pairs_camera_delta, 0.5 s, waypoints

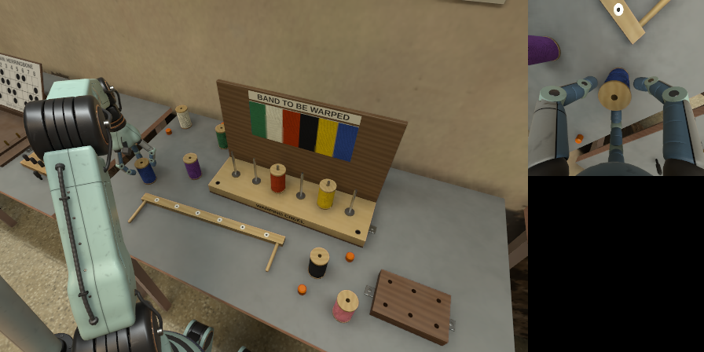R -396 -41 961, 18 69 70, -98 9 17, 58, tips 0 -38 148, 31 19 148, -31 19 147. Base. Camera 753, -4 -66 -75

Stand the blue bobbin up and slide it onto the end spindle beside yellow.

position x=+2 y=+2 z=-2 rotation rx=+3.0 ry=-3.5 rz=+7.9 grip=-1 thumb thumb_x=+0 thumb_y=+2 thumb_z=-1 index index_x=+1 index_y=-1 index_z=+0 middle middle_x=+0 middle_y=+0 middle_z=-1 | base forward=+0 left=+0 turn_left=+0.0
